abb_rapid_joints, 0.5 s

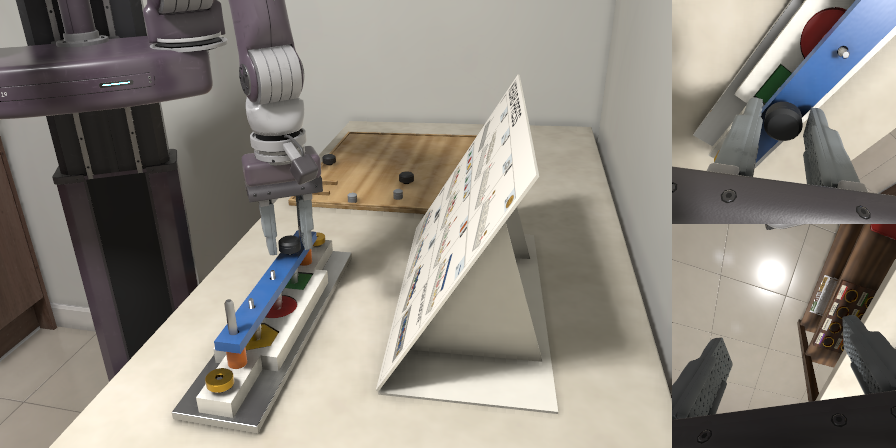R joints -16 -13 39 109 0 45 16, 332 -110 310, 0 0 -100, 0 100 0, 94. L joints 15 40 28 95 -2 17 168, 420 287 95, -1 1 -100, 1 -100 -1, 37. Torso joints 847. Base. Camera 1166 206 465, -89 17 -42, 22 97 -6
T_ROB_R: MoveAbsJ [-16.2,-12.6,39.0,108.9,-0.1,44.9,16.3], vmax, fine, tool0;
T_ROB_R: g_MoveTo 94.0;
T_ROB_L: MoveAbsJ [14.9,40.0,28.2,95.0,-1.9,17.4,167.6], vmax, fine, tool0;
T_ROB_L: g_MoveTo 36.8;
Set_torso [846.6];
Set_base [0.0,0.0,0.0];

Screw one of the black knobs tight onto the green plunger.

T_ROB_L: MoveAbsJ [14.8,39.7,28.5,95.3,-2.4,16.7,168.2], vmax, fine, tool0;
T_ROB_L: g_MoveTo 0.0;
Set_base [0.1,0.0,0.0];
